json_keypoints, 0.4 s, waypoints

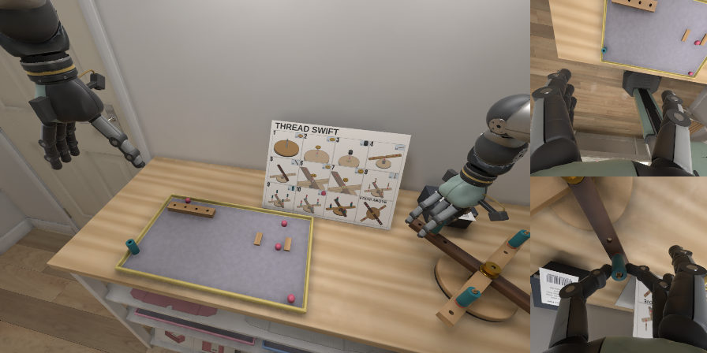R 595 -406 125, -1 3 -100, -33 94 3, 16, tips 0 -17 144, 23 77 145, 0 16 146, -23 77 145. L 470 366 355, 0 0 -100, 0 -100 0, 126, tips 0 76 145, 23 -74 147, 0 -74 147, -23 -74 147. Base. Camera 140 10 613, 77 9 -64, 11 -99 0
{"right": {"points": [596.0, -410.1, 244.9, 600.9, -422.8, 124.4, 589.1, -389.2, 125.6], "thumb": [0.0, -17.3, 143.7], "index": [23.0, 77.2, 145.4], "middle": [0.0, 16.0, 145.9], "ring": [-23.0, 77.3, 145.1]}, "left": {"points": [470.7, 365.9, 474.9, 470.5, 292.8, 354.9, 470.5, 438.9, 354.9], "thumb": [0.0, 75.7, 144.9], "index": [23.0, -74.1, 146.5], "middle": [0.0, -74.1, 146.5], "ring": [-23.0, -74.1, 146.5]}, "base": [0.0, 0.0, 0.000]}

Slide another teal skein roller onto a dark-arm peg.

{"right": {"points": [595.3, -409.7, 243.0, 601.4, -423.9, 122.5, 588.7, -388.1, 123.6], "thumb": [0.0, -18.3, 143.8], "index": [23.0, 77.1, 145.4], "middle": [0.0, 17.2, 146.1], "ring": [-23.0, 78.2, 144.9]}, "left": {"points": [470.4, 366.0, 475.1, 470.3, 293.0, 355.1, 470.2, 439.1, 355.1]}, "base": [0.2, -0.2, -0.001]}
